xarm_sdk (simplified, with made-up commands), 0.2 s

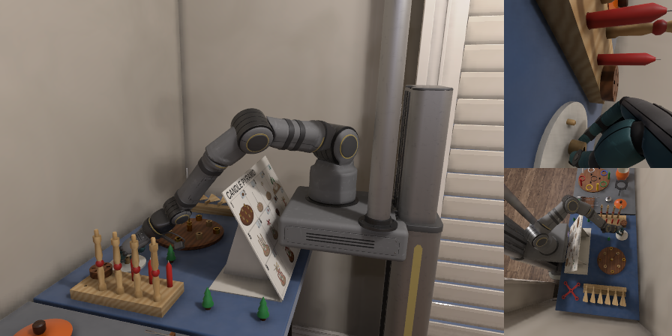R 608 206 21, 55 -33 -77, 51 86 -1, 3, tips 13 28 105, 13 50 106, 6 37 54. Base. Camera -5 1032 537, 27 -93 -25, -96 -28 0
arm.set_servo_cartesian([608.5, 205.7, 21.0, -179.5, 40.1, 149.5])
arm.set_gripper_position(34)
arm.move_thumb(12.7, 27.5, 104.7)
arm.move_index(13.1, 49.7, 105.8)
arm.move_middle(5.7, 37.0, 53.7)
base.move(0.0, 0.0, 0.0)

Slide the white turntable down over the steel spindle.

arm.set_servo_cartesian([605.8, 201.2, 47.3, -179.5, 40.1, 149.5])
arm.set_gripper_position(0)
arm.move_thumb(13.7, 40.8, 100.7)
arm.move_index(15.2, 36.5, 101.2)
arm.move_middle(5.6, 37.0, 53.5)
base.move(0.1, -0.1, 0.0)
